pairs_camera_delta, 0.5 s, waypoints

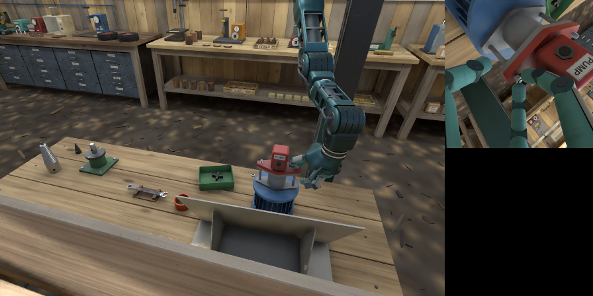R 239 58 773, -29 24 93, -31 -94 14, 31, tips 0 -47 153, 11 6 154, -11 7 153. Base. Camera 692, -1 -83 -56

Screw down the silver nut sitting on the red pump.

position x=+5 y=-9 z=+2 rotation rx=-0.8 ry=-39.7 rz=-27.0 grip=+2 thumb thumb_x=+0 thumb_y=+0 thumb_z=+1 index index_x=+2 index_y=+1 index_z=-1 middle middle_x=-1 middle_y=+0 middle_z=+0 | base forward=+0 left=+0 turn_left=+0.0
